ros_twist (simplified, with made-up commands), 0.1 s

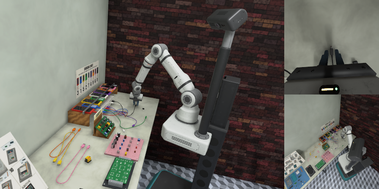R 570 -191 824, 13 -38 -92, -95 -32 -1, 22. Base. Camera -156 1207 1549, 40 -84 -37, -87 -47 12

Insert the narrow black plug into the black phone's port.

twist: {linear: {x: 0.002, y: 0.000, z: -0.021}, angular: {x: 0.00, y: 0.00, z: 0.00}}
gripper: {position: 0.021}
cmd_vel: {linear: {x: 0.000, y: 0.000}, angular: {z: 0.00}}
